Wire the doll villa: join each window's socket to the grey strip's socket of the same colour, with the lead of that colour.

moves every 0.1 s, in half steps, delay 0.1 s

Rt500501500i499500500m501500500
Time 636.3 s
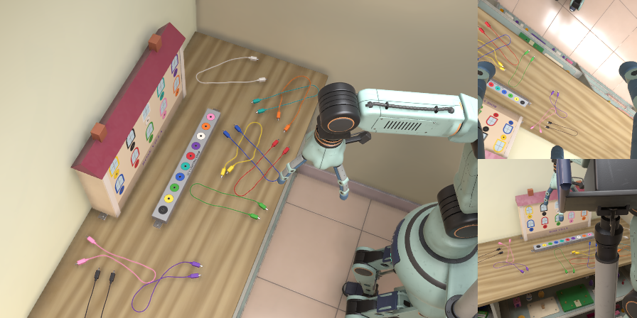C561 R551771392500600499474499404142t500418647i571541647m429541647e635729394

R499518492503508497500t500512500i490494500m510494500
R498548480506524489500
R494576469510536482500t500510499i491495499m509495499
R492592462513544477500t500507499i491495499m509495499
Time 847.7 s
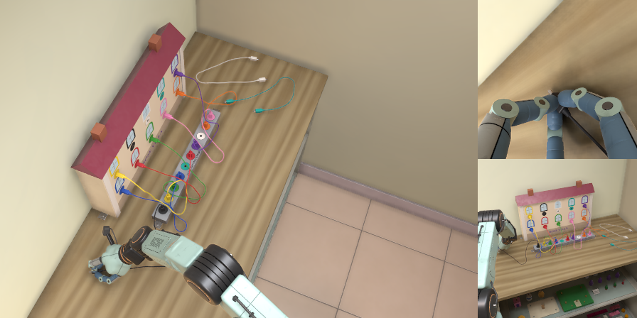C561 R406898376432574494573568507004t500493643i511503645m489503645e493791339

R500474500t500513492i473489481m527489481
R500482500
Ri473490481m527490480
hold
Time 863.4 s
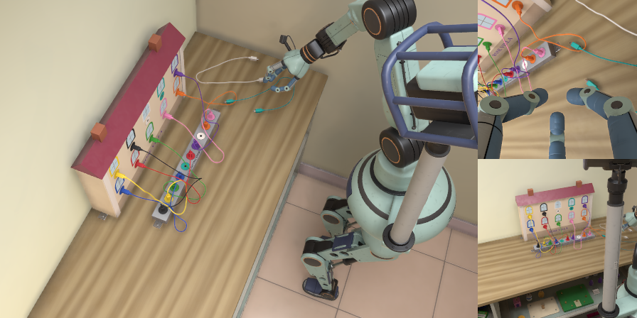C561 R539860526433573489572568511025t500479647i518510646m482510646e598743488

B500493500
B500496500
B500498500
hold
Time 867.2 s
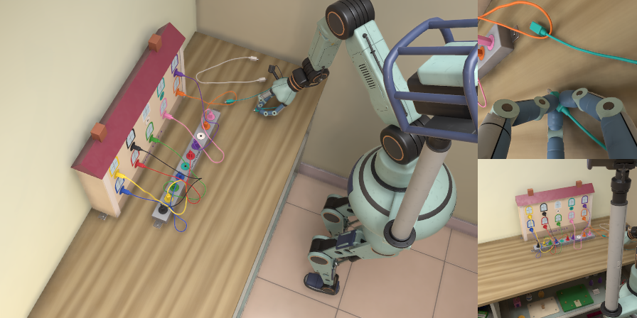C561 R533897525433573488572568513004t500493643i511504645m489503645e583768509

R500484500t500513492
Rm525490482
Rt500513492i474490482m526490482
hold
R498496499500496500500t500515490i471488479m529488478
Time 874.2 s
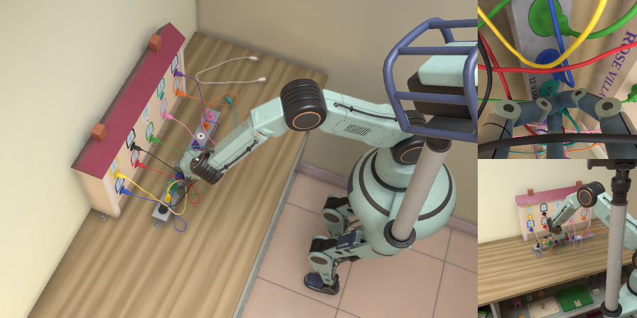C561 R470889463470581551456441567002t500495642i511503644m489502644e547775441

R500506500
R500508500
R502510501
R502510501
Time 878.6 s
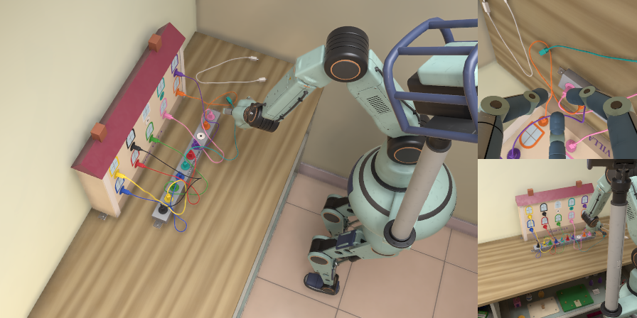C561 R511872505471575559454543423025t500479647i518510646m483510646e570749461

R505536561523448462500
R503538559522448464500
R501540555521450465500
R499540551519452467500
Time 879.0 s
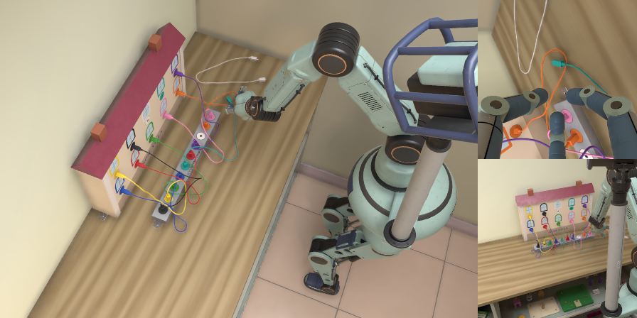C561 R511881518469574560500563422025t500479647i518510646m483510646e565756469

R499538543518458471500
R497534532515466476500
R497532523511474483500
R497528516507482488500
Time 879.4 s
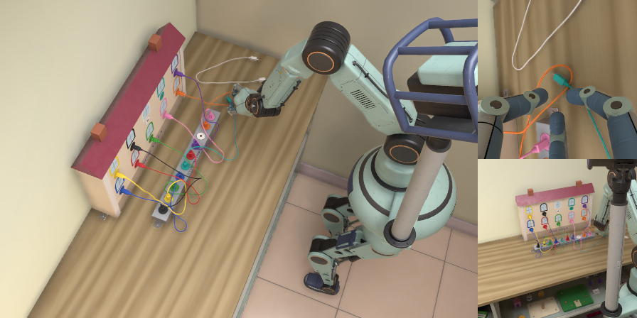C561 R511887525467573560530568433025t500479647i518510646m483510646e562761474

R500518510
hold
hold
hold
R490510515500498500500
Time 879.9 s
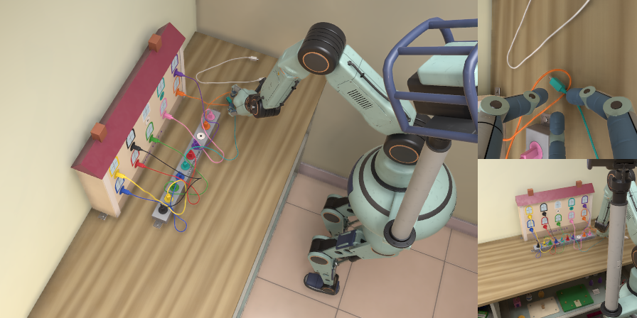C561 R511891527466573560536568436025t500479647i518510646m483510646e560764477

R481520533500496500500
R479528535500496500500
R486528527500496500500
R490526515
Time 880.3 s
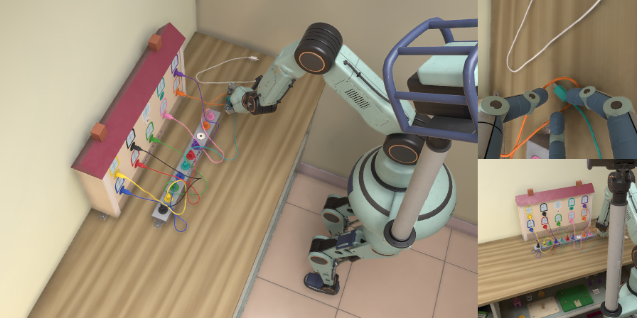C561 R507895533465573559537568437025t500479647i518510646m483510646e558770481

R495520509
R499512504
hold
hold
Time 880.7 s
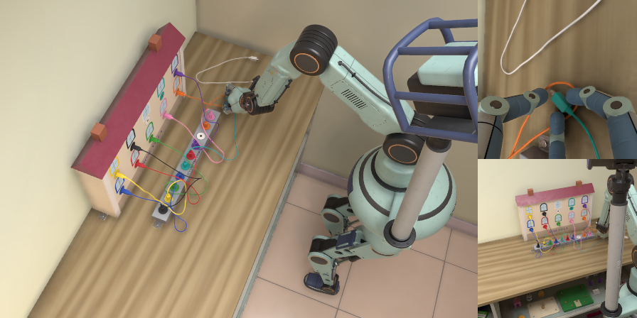C561 R506899534465573559538568438024t500479647i517509646m482510646e557773483

Rm500501500
Rt500505500i497499501m504498500
R500502500
R500504500t500505500i496499501m505498500
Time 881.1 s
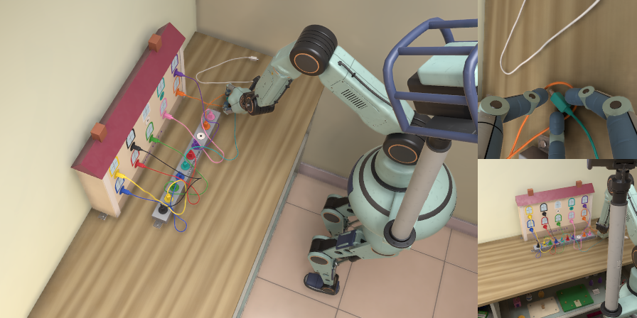C561 R506899534465573559538568438023t500480647i517509646m483509647e557773483

Rt500506500i495498500m505498500
R497504500i495499500m505498500
R497502500t500507497i490496496m509495496
R497498500t500514492i480491488m519490488
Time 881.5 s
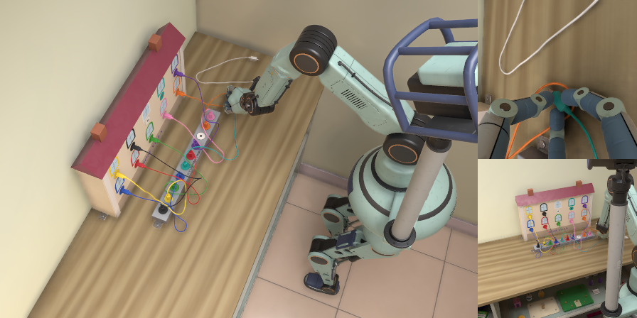C561 R506899534465573559538568438010t500488647i513505647m488506647e556773483

R499492502t500500501i497501500m503500500
R500484500t500496502i498503500m502502500
R500476500t500499500i493500497m507499497
R500474500t500506497i487496494m512495494
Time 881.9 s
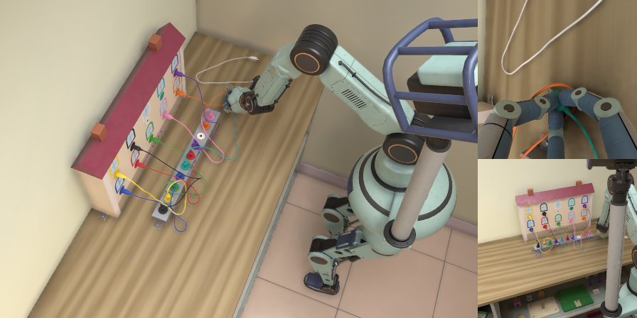C561 R506897534465573559538568438009t500490646i513505647m488506647e558771482

R500482500t500499501i497501500m503500500
Ri497502500m503501500
Rt500495502m504501499
Rt500498501i496502499m505500498
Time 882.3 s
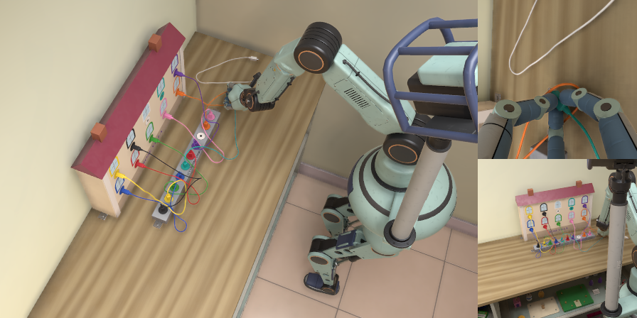C561 R506894534465573559538568438009t500490646i512505648m487506648e559769482

Ri495501499
R500494500500498500500t500505500i496500499
R498472496504494498500i497499499m503499499
R495446488508488494500t500506500
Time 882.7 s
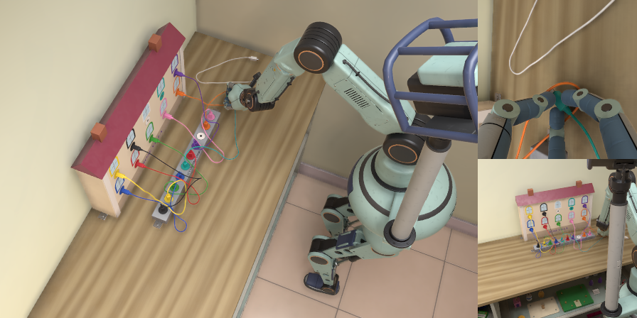C561 R506893534464573558539569438009t500491647i513506648m488506648e560767481

R489424476512482492500t500505500
R482414465513478490500t500505500
R476410457514476489500t500502499i495498498m505498498
R470412452517476488500t500512492i480490488m519490488
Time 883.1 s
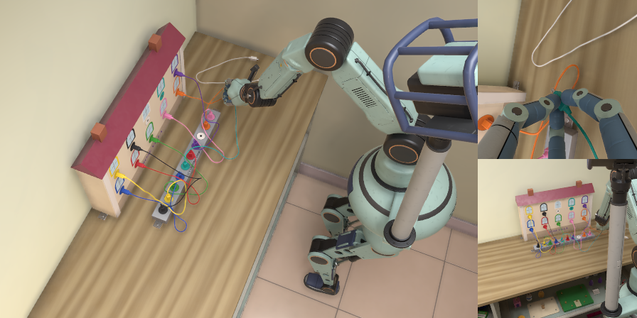C561 R503876528460570560551571451006t500496648i513506648m487507648e567755473

R465416445517476488500t500521484i469483476m531483476
R458422440514474489500t500526479i463480467m537480467
R453432438514474489500t500524481m536481468
R444442436517476488500t500523483i463482468m535482469
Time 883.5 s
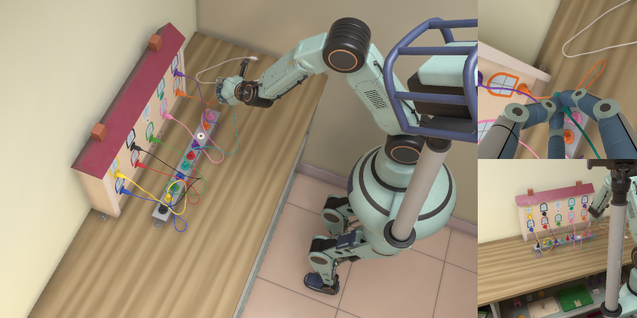C561 R495858516455566560564570470000t500500644i511504647m490504646e573747463

R431456433517476488500t500522483
R424472435516474490500
R415490446514474489500
R412500462514476489500
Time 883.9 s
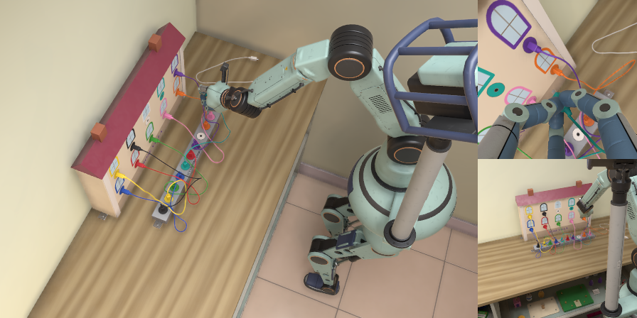C561 R480850502450563559574567492000t500499644i511504647m489504646e569749457

R421508482512480492500
R434510495509484495500
R451510506507490498500
R467506509504492498500t500522484m536483469
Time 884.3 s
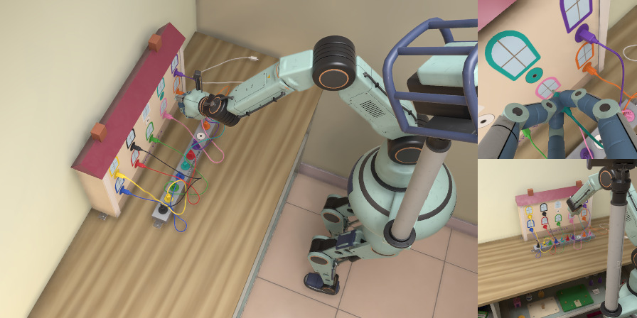C561 R464851498446562558578562507000t500499644i511504647m489504646e561756457

R484504507
R495500503
Ri463483467m536483468
hold
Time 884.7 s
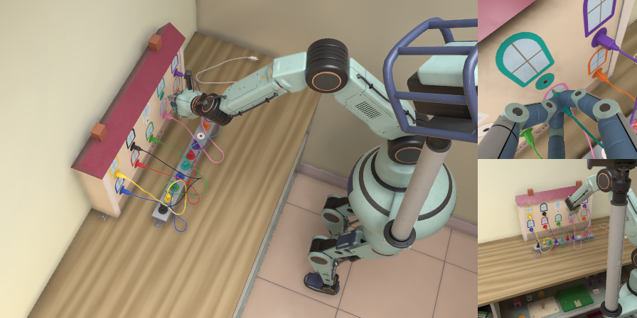C561 R460852499445561557578561510000t500499644i511504647m489505646e560757457

R500500500502500501500
R499502502504498508500
R497504503506496515500
R495504503508496519500
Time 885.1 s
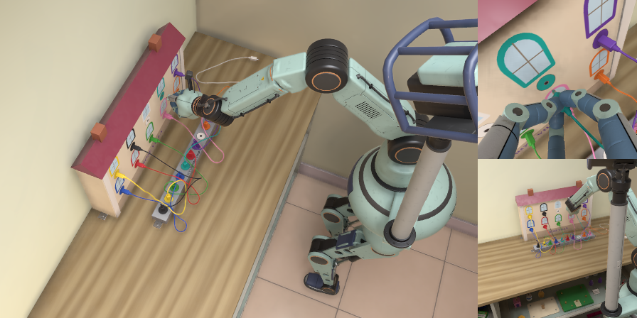C561 R460852500441556558575565512000t500499644i511504647m489505646e560758458

R494502501507496516500
R492502501t500521484i462483467m537484468
R492500504502498504500
R492500504
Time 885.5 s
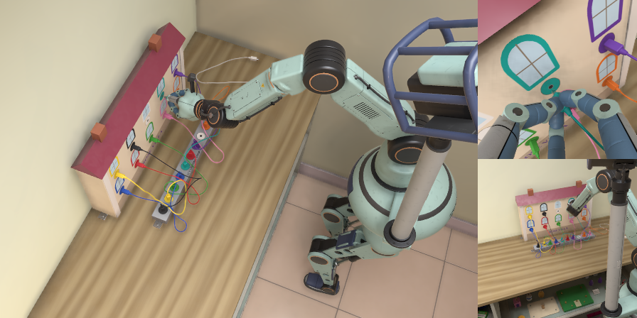C561 R458852500436550558569571516000t500499644i511505647m489505646e559759458

R495500503500500500500
R495500503
R493500502
R493500502t500520485i462484466
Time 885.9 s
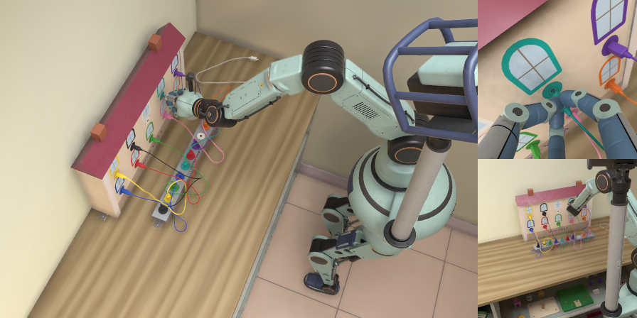C561 R457852501436550558569571516000t500500644i511505647m490505646e558760458

R494500501
R496500502
hold
hold
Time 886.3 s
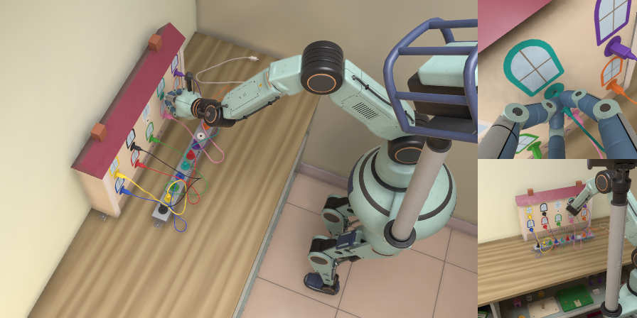C561 R456852501436550558569571516000t500500644i511505647m489505646e558760458

hold
R495500503t500519486i462484467m537484468
R488500505
R482502509
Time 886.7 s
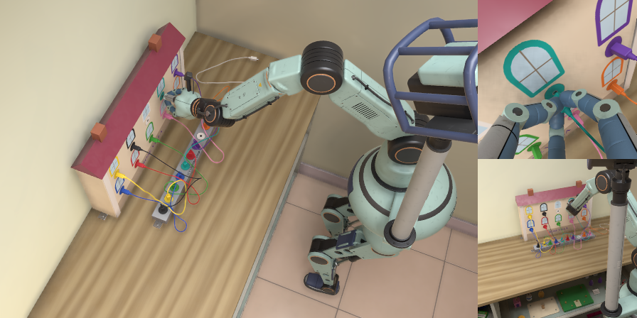C561 R456852501436550558569570516000t500500644i511505647m489505646e557761458

R477502512
R481502510
Rt500522483i465480469m534480470
hold
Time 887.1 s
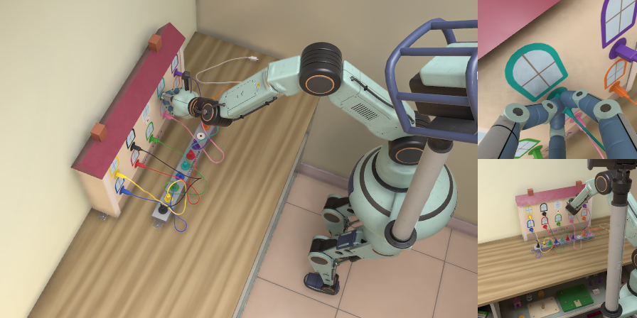C561 R454852502436550558569570516001t500501643i511506647m490505646e557762459

hold
R492500504t500511492i480489487m520489487
R499500502t500499500i499500500m501500500
R500500500t500498500i501501500m499501500
R500500500t500497500i503502500m497502500
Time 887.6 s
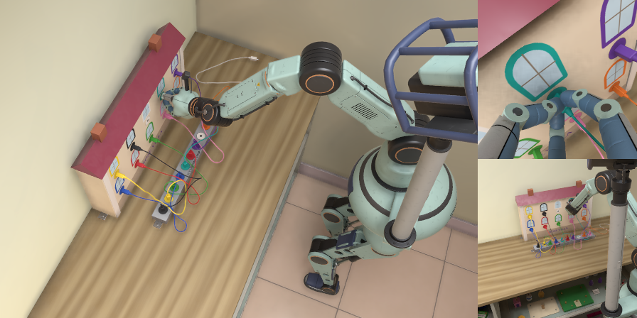C561 R455852502436550558569570516003t500499644i512506647m488506647e557761459

Rt500486500i507505499m492505499
R502500501t500482502i509506499m490506499
R504498498i506504499m494504500
R511496493t500493502i500501500m500501500
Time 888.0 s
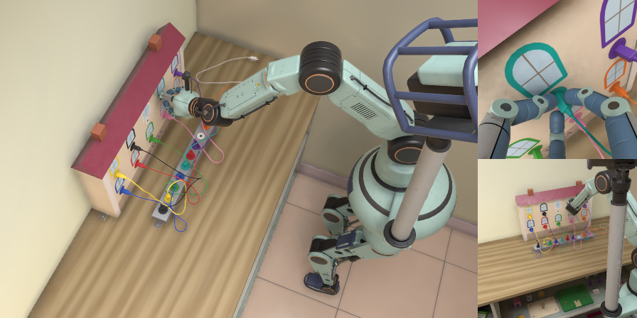C561 R455852502436550558569571516024t500484645i519511646m481511646e557761459

R524490486t500496501i498499500m502499500
R539486480500502500500m502499500
R552486481497512503500t500499500
R560486484496526507500
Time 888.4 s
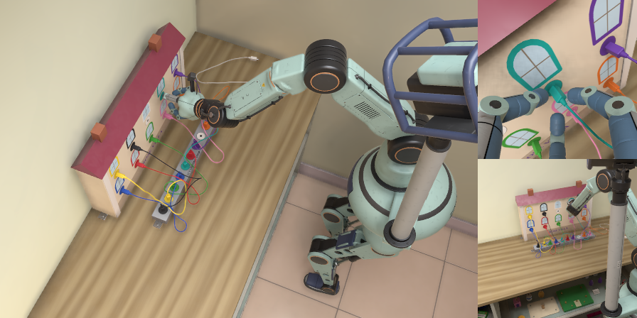C561 R461850499436549559569571515026t500479646i518511646m482511646e562756456

R566490492496540512500
R573496503493552515500
R579504518492562516500
R581510530492566516500
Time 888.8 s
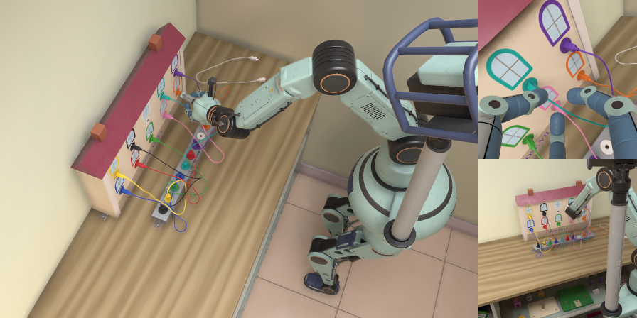C561 R477848498452547574562578490026t500479646i518510646m482511646e563754452

R577518542492568519500
R571524553492570519500
R564530560490568518500
R561532565490568518500
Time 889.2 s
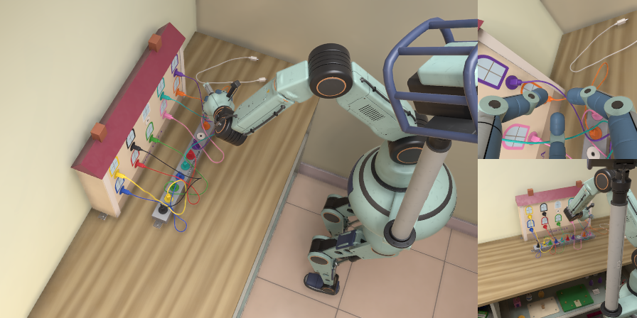C561 R494853508486548586538583460026t500479646i518510646m482511646e559758454

R555534568492568519500
R551536570492568519500
R548538570492568519500
R545540571492566519500
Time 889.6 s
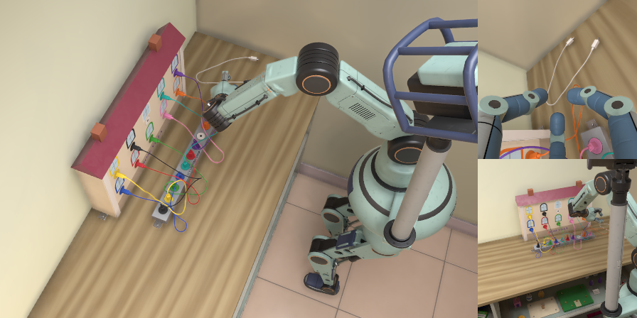C561 R507860523522555581500583444026t500479646i518510646m482511646e554767464

R543542574490566518500
R542544575490566518500
R540548574491566521500
R539548573492564519500
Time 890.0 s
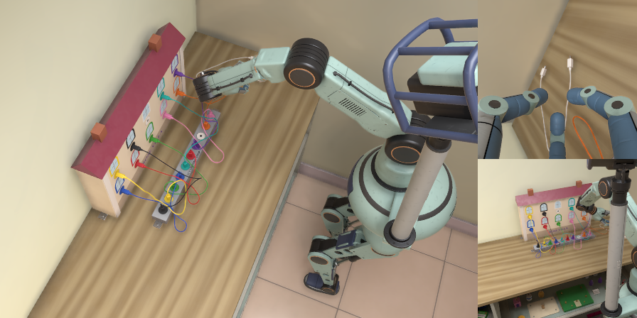C561 R516869536546564562466577446026t500479646i518510646m482511646e551776475

R538550570492564519500
R536552566492560519500
R529548552495552516500
R524544540496542512500
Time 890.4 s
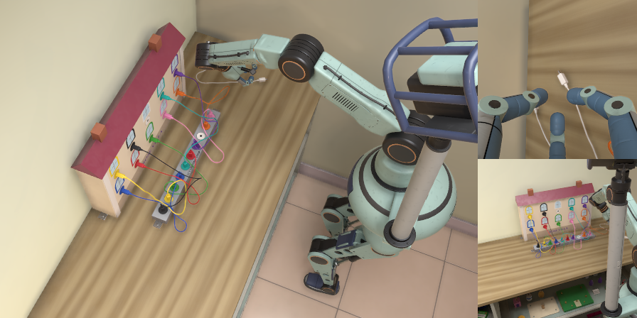C561 R525881552559576528431565469026t500479646i518510646m482511646e552795495

R517540527495530509500
R513534516496520507500
R508520506499510504500
R503508503
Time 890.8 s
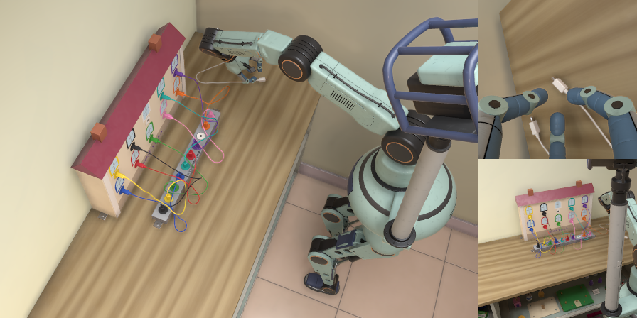C561 R528889556559580513422560483026t500479646i518510646m482511646e554803501

hold
hold
R515514504500502500500
R526528509501504498500
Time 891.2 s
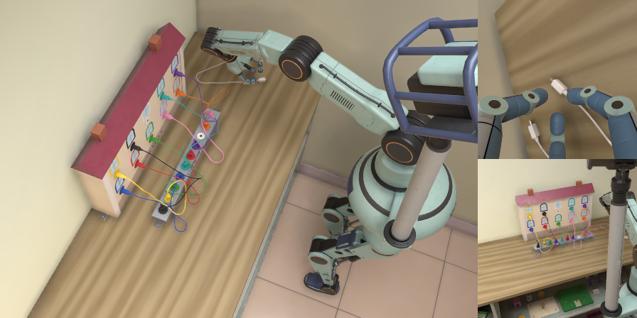C561 R528890557558580513422560483026t500479646i518510646m482511646e554803501

R528534510501504498500
R521532506500502500500
R516526503
R509520502
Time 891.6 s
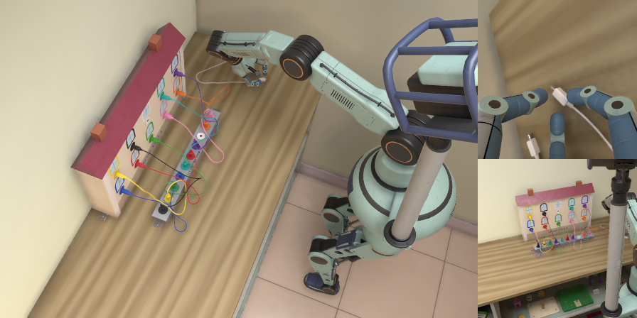C561 R534897558559580512422560485026t500479646i518510646m482511646e555805503

R503512500
hold
hold
R500500500
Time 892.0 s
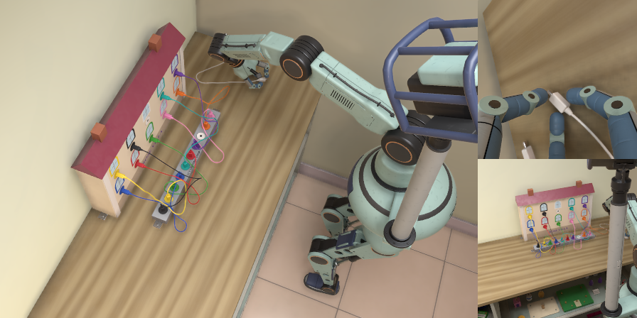C561 R534899558559580512422560485025t500479646i518510646m482510646e555806504

Rt500505501i496498501m505498501
R500502500t500502499i497499499m503499499
R500504500t500512495i485492493m515492493
Rt500522488i473485482m527485482
Rt500527484i468482475m532482475
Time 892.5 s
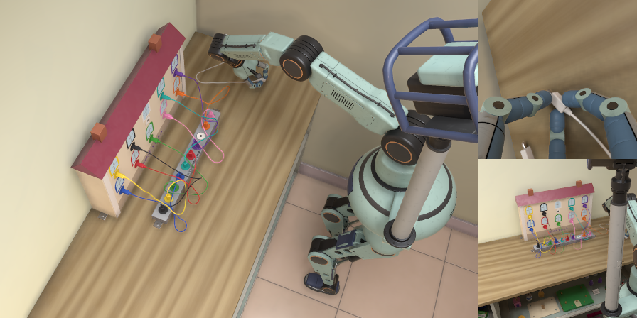C561 R534899558559580512422560485010t500487644i512505644m488506644e555806504

Rt500518488m530486476
R500498500t500515490
R500492500t500513491i470488476m530488476
R500484500
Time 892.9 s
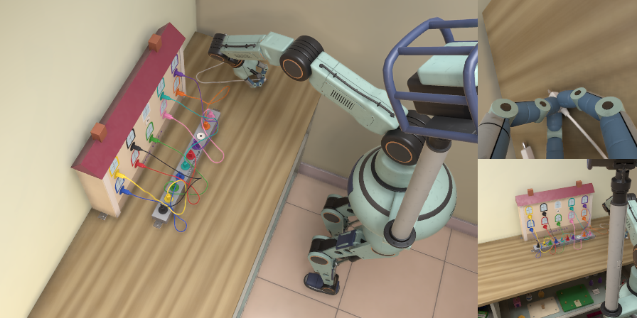C561 R534899558559580512422560485002t500495640i511502643m489502643e555805504

R500476500i470489476
R500474500
R500482500t500513492
Ri469489476m531489476
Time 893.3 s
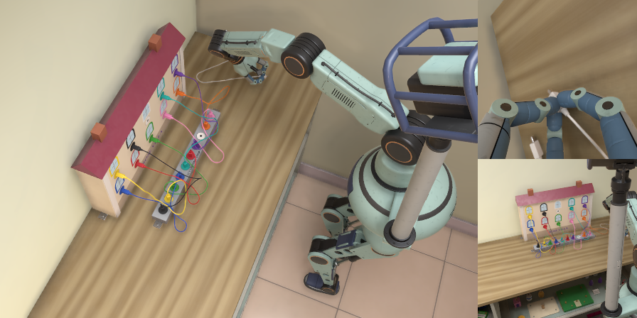C561 R534894558559580512422560485002t500495640i511502643m489502643e556802503

hold
Ri469490476
R498496499503502500500
R496472492514506501500
R494442479529510506500t500512492m531489475
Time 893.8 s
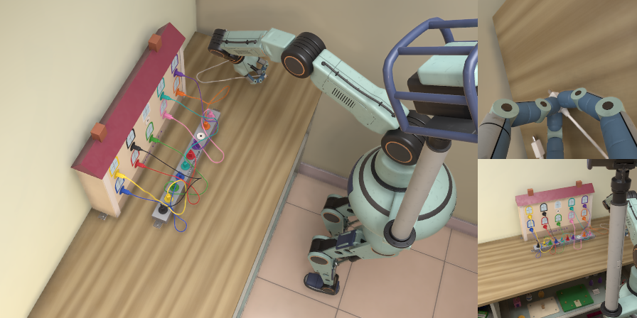C561 R534893558559580513421561487002t500495641i511502643m489503643e556799502

R486420460542514511500i468490475m532489475
R480410445549516516500
R475408433550516521500
R470410426549516525500
